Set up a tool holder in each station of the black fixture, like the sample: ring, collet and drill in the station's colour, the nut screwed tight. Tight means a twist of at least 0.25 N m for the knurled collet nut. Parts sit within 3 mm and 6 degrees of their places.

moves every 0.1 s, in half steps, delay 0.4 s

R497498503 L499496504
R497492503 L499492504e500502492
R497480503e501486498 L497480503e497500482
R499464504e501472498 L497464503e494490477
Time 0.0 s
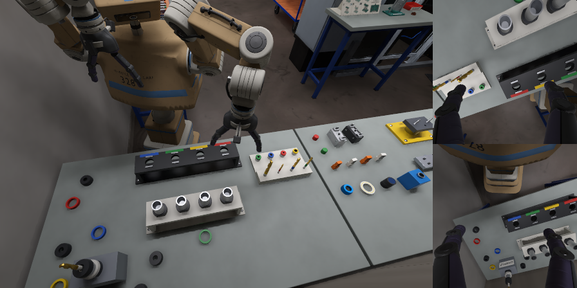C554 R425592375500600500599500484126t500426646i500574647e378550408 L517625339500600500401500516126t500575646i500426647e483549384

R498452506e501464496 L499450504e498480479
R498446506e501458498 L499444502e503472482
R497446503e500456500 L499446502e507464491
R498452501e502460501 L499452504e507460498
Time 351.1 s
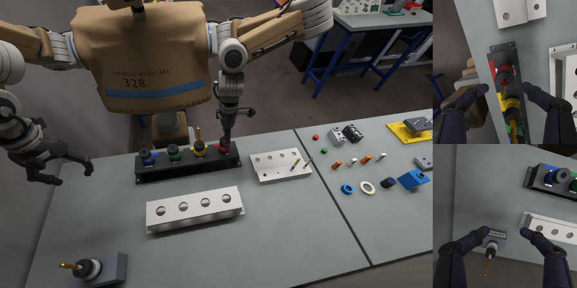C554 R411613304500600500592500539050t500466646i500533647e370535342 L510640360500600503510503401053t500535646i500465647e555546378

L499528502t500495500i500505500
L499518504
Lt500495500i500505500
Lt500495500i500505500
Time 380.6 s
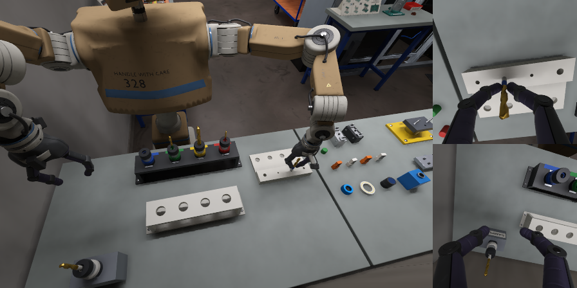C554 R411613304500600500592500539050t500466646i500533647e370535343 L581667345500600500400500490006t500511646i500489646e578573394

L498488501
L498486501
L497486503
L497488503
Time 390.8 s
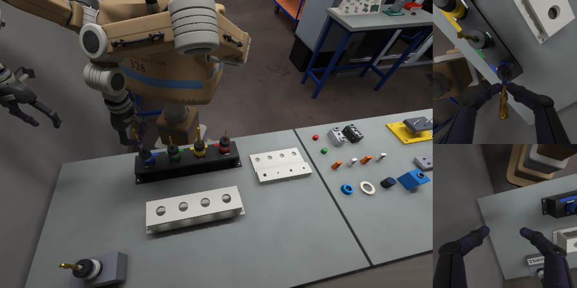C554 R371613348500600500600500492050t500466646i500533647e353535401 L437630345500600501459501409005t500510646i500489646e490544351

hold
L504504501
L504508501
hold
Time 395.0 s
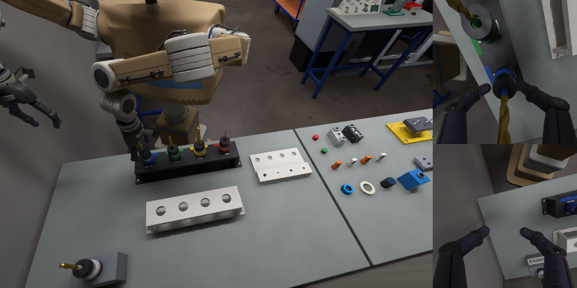C554 R371613348500600500600500492050t500466646i500533647e353535401 L437647346501600501489501401044t500531646i500470647e487556346

Lt500479492i500531487
Lt500472488i500540480
L502498501499506502500i500539482
L502498501499540502500t500473489i500539482
L503498503500578500500
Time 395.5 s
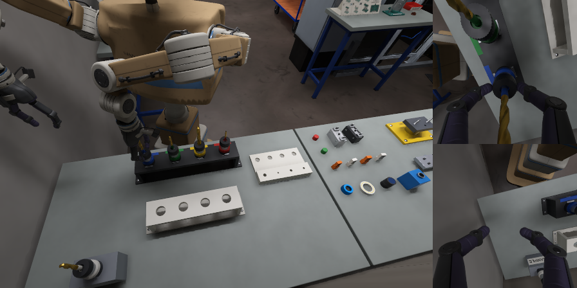C554 R371613348500600500600500492050t500466646i500533647e353535401 L437647346501600501488501401037t500527646i500473646e487556346

L503498503500596500500e492478514
L501498502500598500500
L503498503500598500500
L503498503499598502500
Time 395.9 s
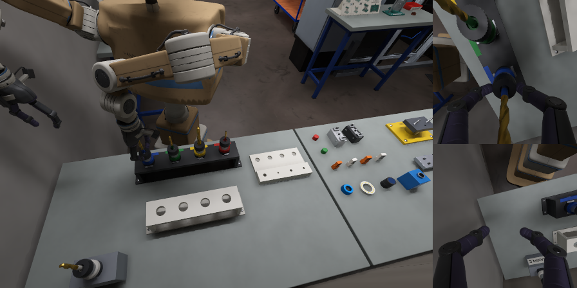C554 R371613348500600500600500492050t500466646i500533647e353535401 L437647346500600500469500405034t500525645i500474646e487555347

L503498503499598502500
L504498501500600500500
L504498501500598500500
L503498503500598500500
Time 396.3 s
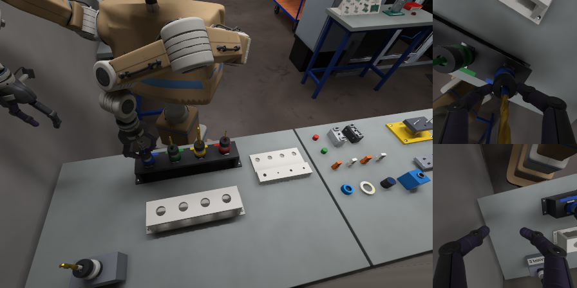C554 R371613348500600500600500492050t500466646i500533647e353535401 L437647346500600500414501449034t500525645i500475646e486550350

L504498501500598500500
L504498501499598502500
L504498501499598502500
L504498501500590500500e498500501
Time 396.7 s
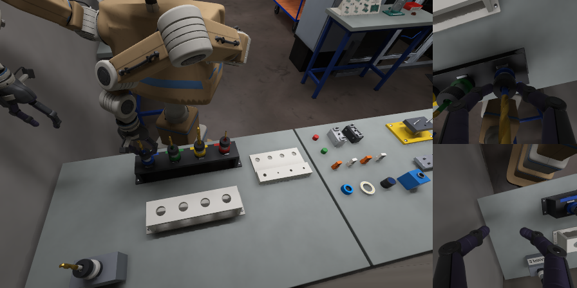C554 R371613348500600500600500492050t500466646i500533647e353535401 L437647346500600500401500511034t500525645i500475646e485548352

L504498501500558500500
hold
hold
hold
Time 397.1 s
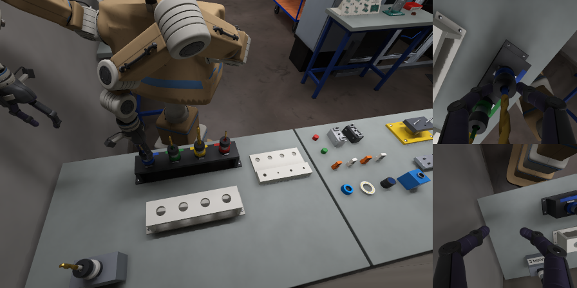C554 R371613348500600500600500492050t500466646i500533647e353535401 L437647345500600500439500579033t500525645i500475645e484544355

L505500504500544500500e499506498
L505500504500580500500
L504502501500562500500
hold
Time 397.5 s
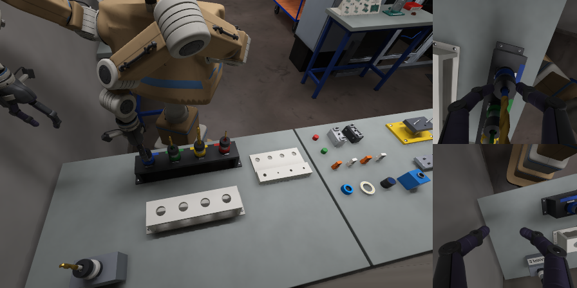C554 R371613348500600500600500492050t500466646i500533647e353535401 L437646345500600500454500589033t500525645i500476645e484544354

L504502501
hold
hold
Lt500483495i500523492
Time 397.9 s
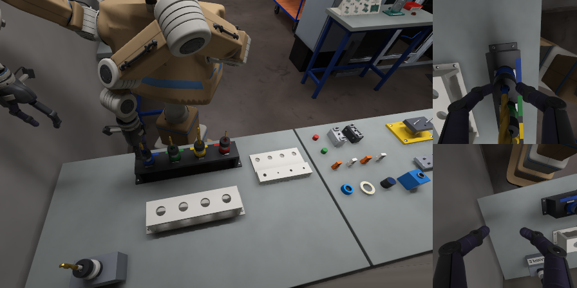C554 R371613348500600500600500492050t500466646i500533647e353535401 L437646346500600500490500599032t500525645i500476645e484544355

Lt500497499i500504499
Lt500502500i500499500
Lt500504500i500497500
Lt500507500i500492500
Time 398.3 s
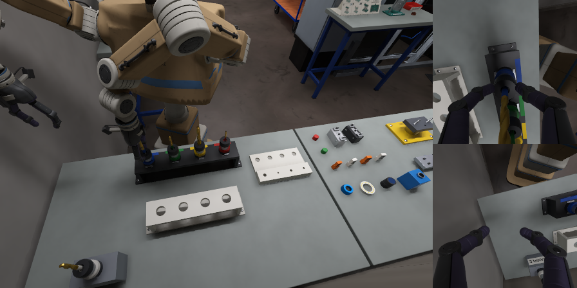C554 R371613348500600500600500492050t500466646i500533647e353535401 L437646346500600500491500600032t500525645i500476645e484544355

Lt500508501i500491501
L501498502500500500500t500507501i500492501
Lt500503501i500496501
L501498502500490500500
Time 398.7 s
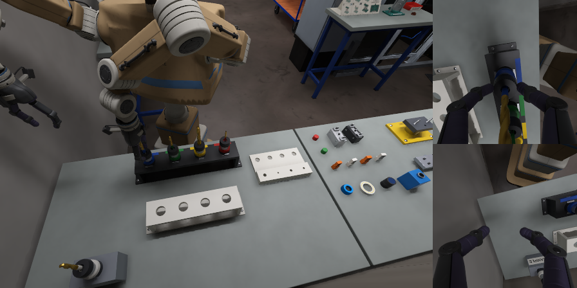C554 R371613348500600500600500492050t500466646i500533647e353535401 L437647346500600500491500600039t500529645i500473646e484544355

L502498501500468500500t500499500
L502498501500450500500
L504498501500442500500
L503498503500442500500
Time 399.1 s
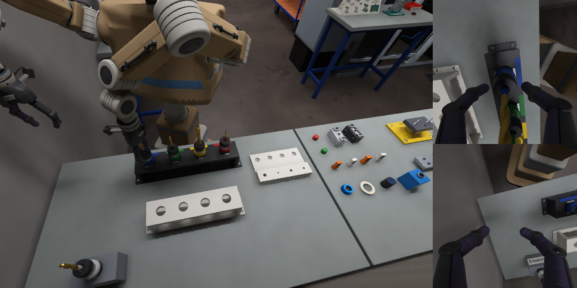C554 R371613348500600500600500492050t500466646i500533647e353535401 L437647346500600500490500600054t500536646i500465647e484544355

L501496502500442500500
L501498502500452500500
L501498502500474500500
L503498503500492500500
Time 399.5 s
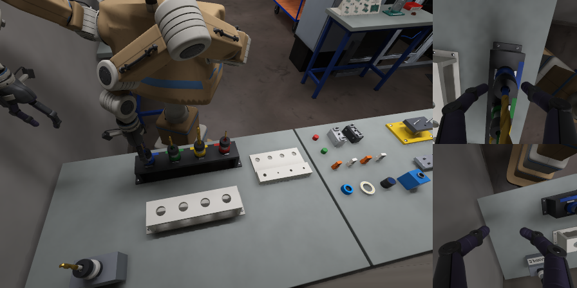C554 R371613348500600500600500492050t500466646i500533647e353535401 L437647345500600500460500591054t500535646i500465647e485546353

hold
Lt500495500i500505500
L502498501
Lt500495500i500505500
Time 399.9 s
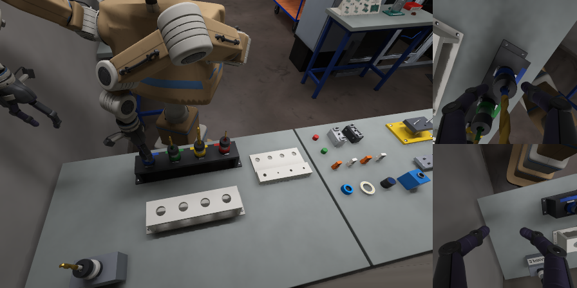C554 R371613348500600500600500492050t500466646i500533647e353535401 L437647346500600501432500574054t500535646i500465647e485548352

Lt500494500i500505500
Lt500494500i500505500
Lt500494500i500505500
Lt500500499i500505500
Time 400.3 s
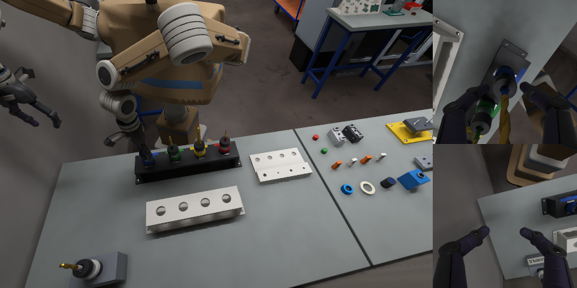C554 R371613348500600500600500492050t500466646i500533647e353535401 L437647346500600501432500573046t500531646i500469647e485548352

Lt500491497i500512497
Lt500480493i500527490
Lt500470488i500539481
L501496502498508501500i500539481
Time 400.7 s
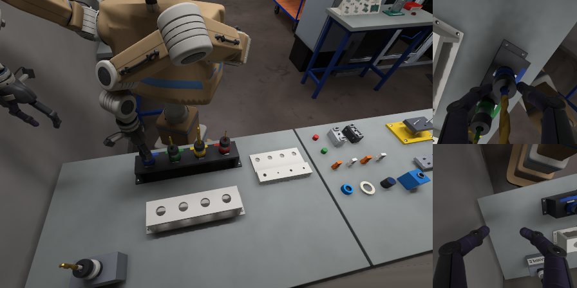C554 R371613348500600500600500492050t500466646i500533647e353535401 L437647346500600501432500573038t500527646i500473647e485548352

L504496501498530501500t500471487i500540480
L504498501500550500500
L504498501501556498500
L505500504501550498500t500472488i500538482
L509500505500528500500
L511500505502512501500
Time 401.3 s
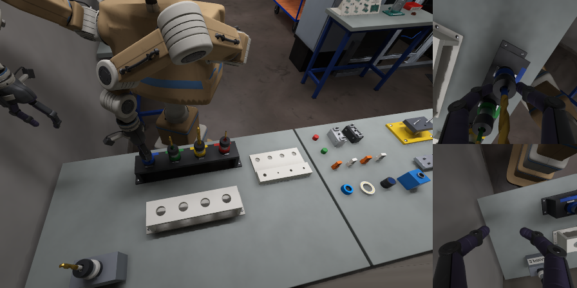C554 R371613348500600500600500492050t500466646i500533647e353535401 L437647346500600500439500579034t500525646i500474646e485547352

L509504505
hold
L507506504501500498500t500478490i500532485
L507506504t500489496i500516494
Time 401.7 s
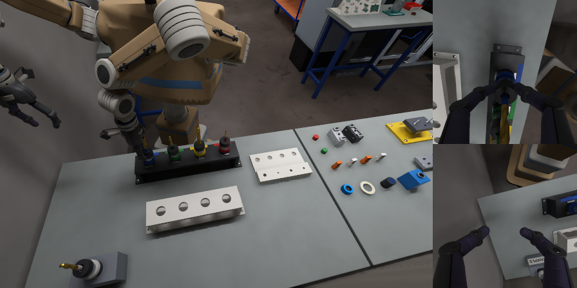C554 R370613348500600500600500492050t500466646i500533647e353535401 L436646345500600499467500594024t500520644i500480644e485545354

Lt500501500i500500501
Lt500502500i500498500
Lt500504500i500496500
Lt500510501i500490501
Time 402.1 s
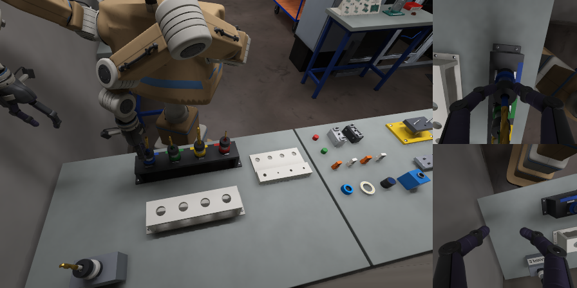C554 R370613348500600500600500492050t500466646i500533647e353535401 L436646345500600500468500595024t500520644i500480644e485545354

Lt500512501i500488501
Lt500512501i500487501
Lt500506501i500494501
Lt500501501i500499501
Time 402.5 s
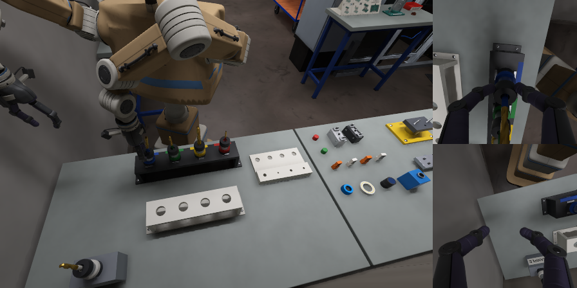C554 R371613348500600500600500492050t500466646i500533647e353535401 L437647345500600500467500595033t500525644i500476645e485546354

Lt500498500
Lt500498500
hold
L501496502500486500500
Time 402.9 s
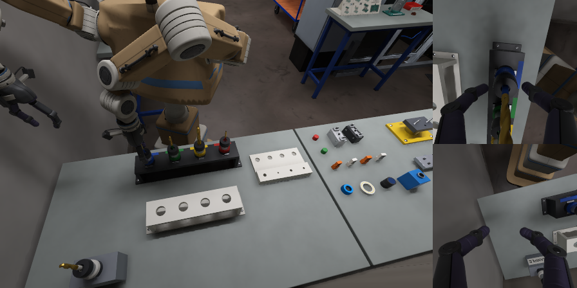C554 R371613348500600500600500492050t500466646i500533647e353535401 L437647346500600500467500595056t500537646i500464646e485546354

L501496502500462500500
L504498501500448500500
L504500501500444500500
L502498501500458500500
hold
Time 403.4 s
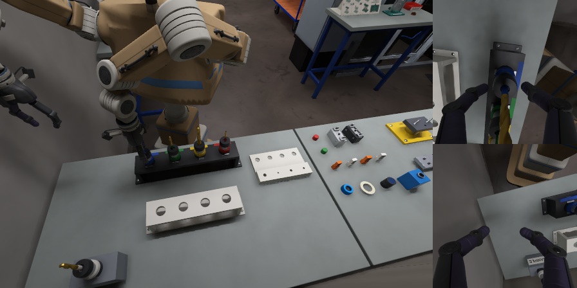C554 R371613348500600500600500492050t500466646i500533647e353535401 L437647346500600500461500592053t500535646i500465647e485546353

hold
L503498503498500499500t500499500i500501500
Lt500495500i500505500
hold
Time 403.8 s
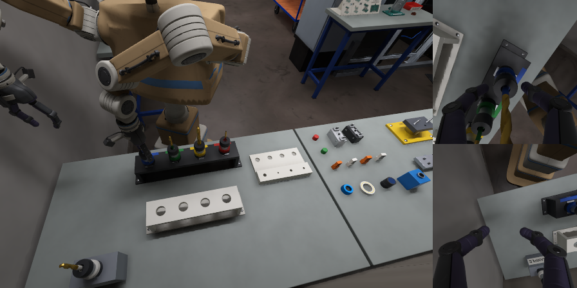C554 R371613348500600500600500492050t500466646i500533647e353535401 L437647345500600501432500573053t500535646i500465647e485548352

Lt500495500i500505500
Lt500495500i500505500
Lt500495500i500505500
Lt500499500i500505500
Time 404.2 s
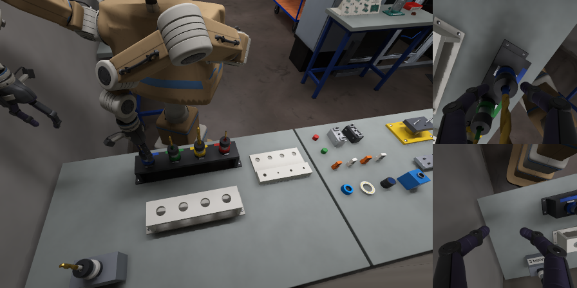C554 R371613348500600500600500492050t500466646i500533647e353535401 L437647346501600500432500573047t500532646i500468647e485548352

Lt500501500i500505500
Lt500493498i500509497
Lt500481494i500523491
Lt500471489i500536483
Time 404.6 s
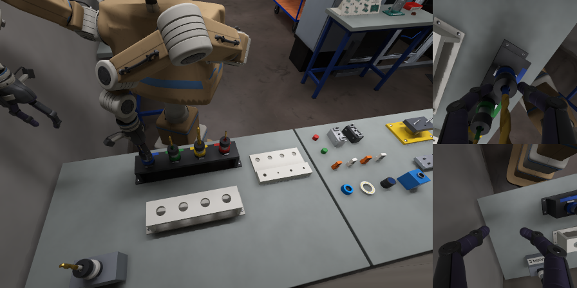C554 R371613348500600500600500492050t500466646i500533647e353535401 L437647346501600500432500573039t500528646i500473647e485548352

L501498502499514502500t500470487i500538481
L501498502499536502500t500471488i500538481
L504498501500552500500
L504498501500558500500i500539481
L500498500500546500500
hold
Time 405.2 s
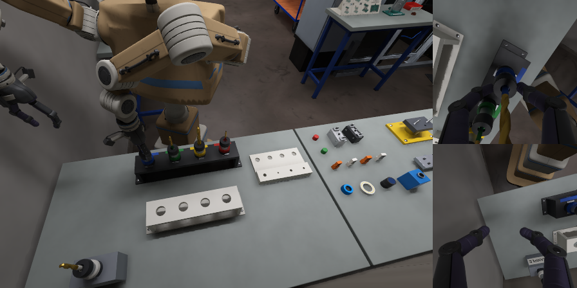C554 R371613348500600500600500492050t500466646i500533647e353535401 L437647346500600500437500578034t500526645i500475646e485548352

hold
hold
Lt500475490i500537482
Lt500487496i500519494
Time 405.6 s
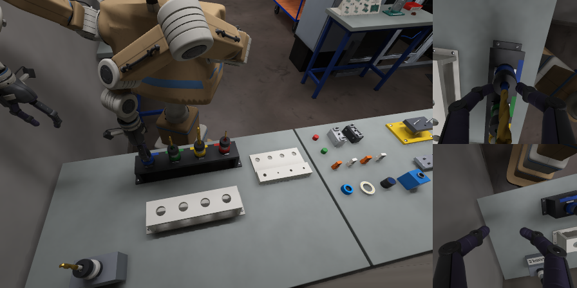C554 R371612348500600500600500492050t500466646i500533647e353535401 L438646346500600500466500594033t500525645i500476646e485546353

Lt500501500i500500501
Lt500502500i500498500
Lt500504500i500496500
Lt500507500i500492499
Lt500509501i500491500
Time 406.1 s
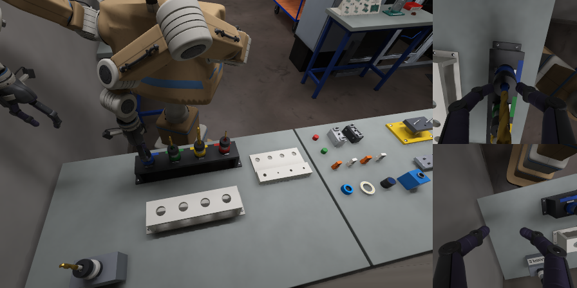C554 R371613348500600500600500492050t500466646i500533647e353535401 L437646346501600500467500594034t500526645i500475646e485546353

Lt500506501i500494501
Lt500502501i500497501
L502498501500486500500
L502498501500462500500
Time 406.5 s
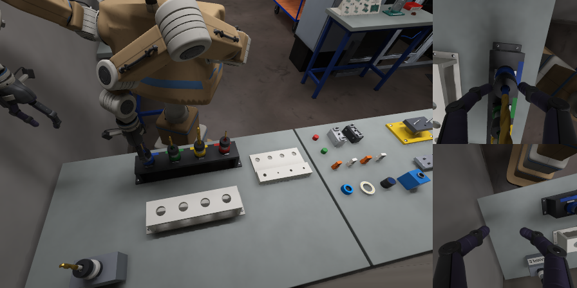C554 R371613348500600500600500492050t500466646i500533647e353535401 L437647346500600500467500594048t500533645i500468646e485546353

L503498503500446500500
L503498503499442502500
L502498501499458502500
L502498501500480500500
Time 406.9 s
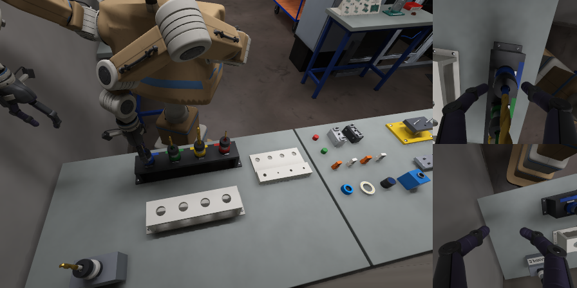C554 R371613348500600500600500492050t500466646i500533647e353535401 L437647346501600500455500589054t500535646i500465647e485547353

hold
Lt500498500i500502500
Lt500495500i500505500
Lt500495500i500505500
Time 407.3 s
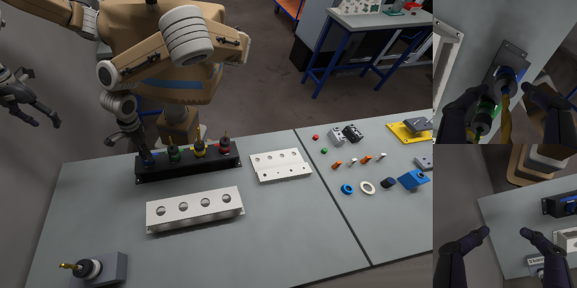C554 R371613348500600500600500492050t500466646i500533647e353535401 L437647345500600500430500572053t500535646i500465647e486548351

Lt500494500i500505500
Lt500494500i500506500
Lt500494500i500506500
Lt500499500i500506500
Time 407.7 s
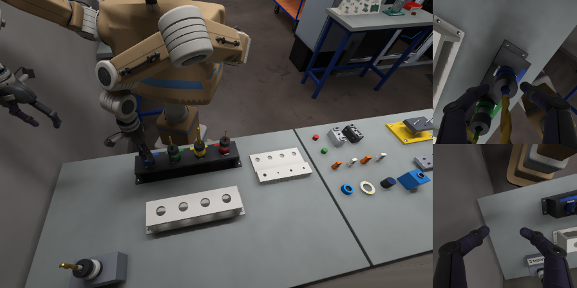C554 R371613348500600500600500492050t500466646i500533647e353535401 L437647346500600500430500572046t500531646i500468647e486548351

Lt500498499i500501499
Lt500487496i500517495
Lt500476491i500531487
Lt500469487i500540480
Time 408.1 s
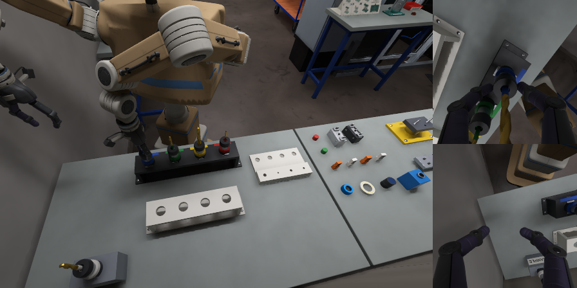C554 R371613348500600500600500492050t500466646i500533647e353535401 L437647346500600500430500572036t500527646i500475646e486548351

L503496503500516500500
L503496503500538500500
L504498501500552500500
L504498501500556500500
L505500504500544500500
L507502504500522500500
L509502505
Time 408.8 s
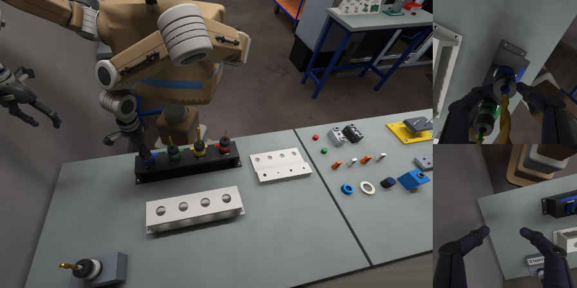C554 R371613348500600500600500492050t500466646i500533647e353535401 L437647346500600500444500583034t500526646i500475646e485547352

hold
Lt500473489i500535484
Lt500486496i500518494
Lt500501500i500500501
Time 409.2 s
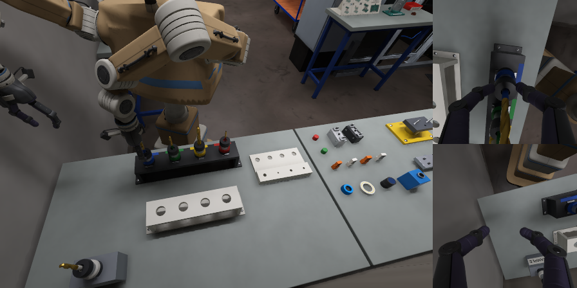C554 R370613348500600500600500492050t500466646i500533647e353535401 L436646345500600500464500593032t500525646i500477645e485546353

Lt500502500i500498500
Lt500504500i500496500
Lt500507500i500492500
L503498503500502500500t500508500i500490501
L501498502t500505500i500493501
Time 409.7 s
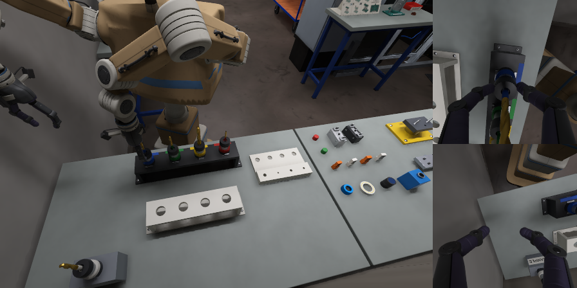C554 R371613348500600500600500492050t500466646i500533647e353535401 L436646345500600500465500594035t500528646i500476646e485546353

hold
hold
L501498502500496500500t500499500
L501496504500482500500
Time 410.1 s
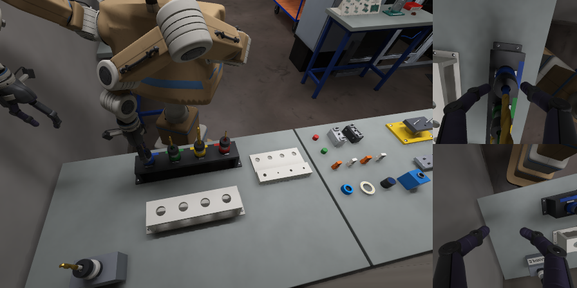C554 R371613348500600500600500492050t500466646i500533647e353535401 L437647345500600500466500594053t500536646i500466646e485546353

L501496504500464500500
L501496502503448497500
L502498501507438491500
L502498501512432489500
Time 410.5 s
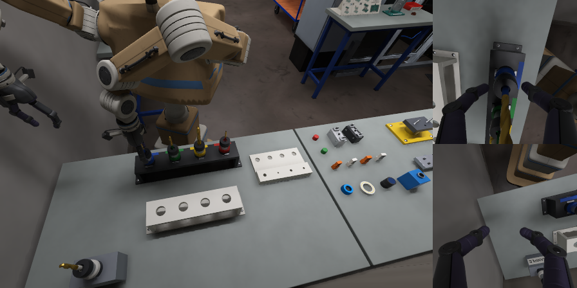C554 R371613348500600500600500492050t500466646i500533647e353535401 L437647346500600500464500593053t500535646i500466647e485546353

L502498501514428487500
L502500499518422486500
L503500497522422489500
L505502497523424494500
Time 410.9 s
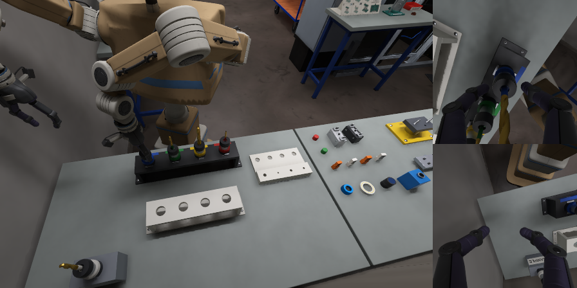C554 R371613348500600500600500492050t500466646i500533647e353535401 L437647346504600506426499567053t500535646i500466647e483550351

L506506500521424498500
L506506500518430501500
L506502500514436502500
L506500502508444502500
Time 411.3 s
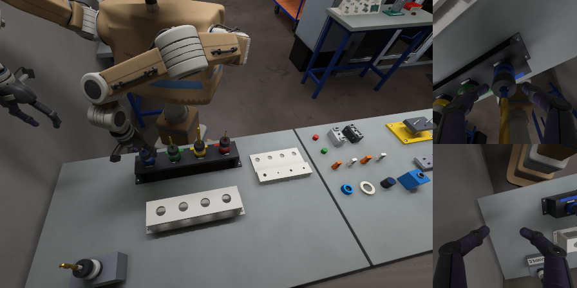C554 R370613348500600500600500492050t500466646i500533647e353535401 L437647345503597524401500515053t500535646i500466647e484558347

L505498504502454501500t500495500i500505500
L503498503500474500500
Lt500495500i500505500
Lt500495500i500505500
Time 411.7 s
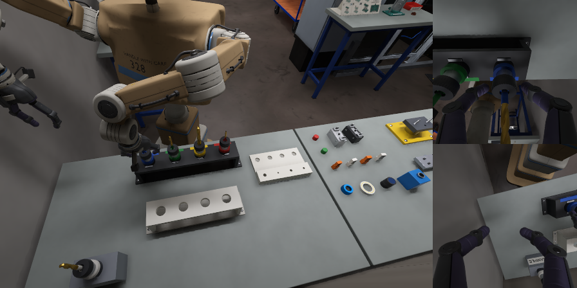C554 R371613348500600500600500492050t500466646i500533647e353535401 L437648345489594532405500467053t500535646i500466647e496565340

Lt500495500i500505500
Lt500495500i500505500
Lt500499500i500501500
Lt500490497i500516495
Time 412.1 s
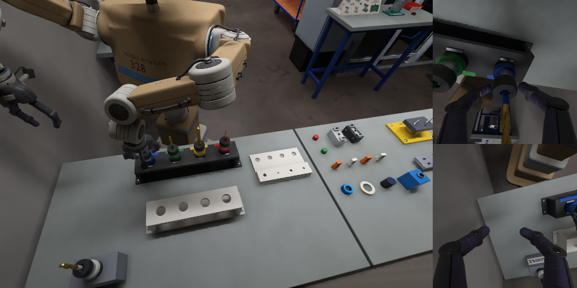C554 R371613348500600500600500492050t500466646i500533647e353535401 L437648345485594531410500456043t500530646i500470647e499566339

Lt500479492i500531487
Lt500472488i500540480
L501496502500502500500i500539481
L501496502500520500500t500472488i500539481
L499496502500540500500
L499496502500550500500
L499496502500550500500
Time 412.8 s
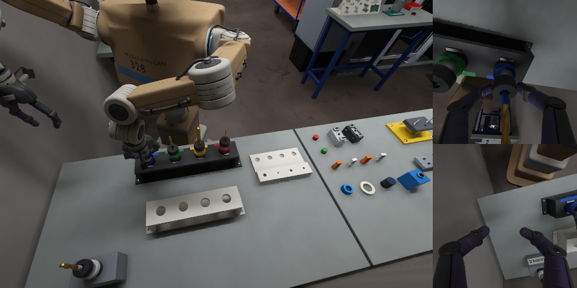C554 R371613348500600500600500492050t500466646i500533647e353535401 L437648345485594531410500457034t500525645i500474646e499566339

L501496502498532501500
hold
L503496503
L503496503500504500500
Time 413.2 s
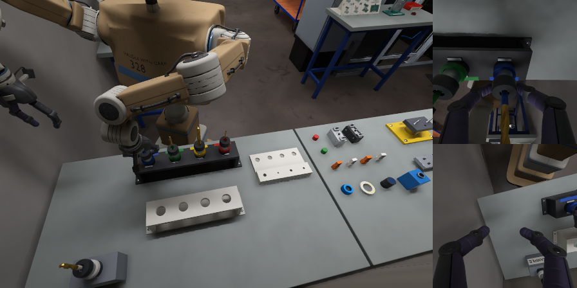C554 R371613348500600500600500492050t500466646i500533647e353535401 L437648345493594534402500479034t500525645i500474646e492564342

hold
hold
hold
hold
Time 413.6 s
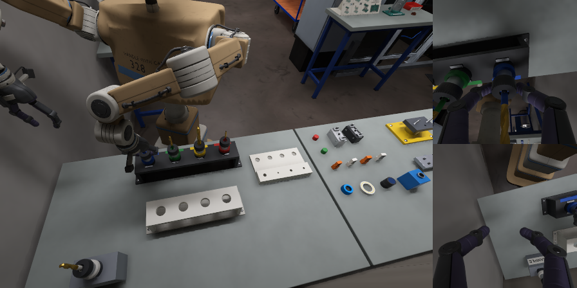C554 R371613348500600500600500492050t500466646i500533647e353535401 L437648345497594534400500492034t500524645i500474646e488563344

L503496505t500474489
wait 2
Lt500486496i500522493
Lt500499500i500501500
Lt500502500i500498500
Lt500504500i500496500
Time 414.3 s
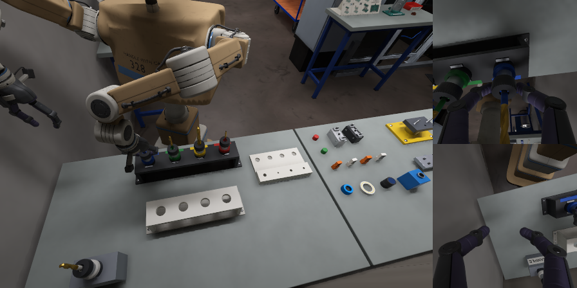C554 R371613348500600500600500492050t500466646i500533647e353535401 L437648345497594534400500492034t500525645i500474646e488562344

Lt500507500i500494500
Lt500509500i500493499
Lt500506501i500496500
hold
L503488503t500511500i500490500
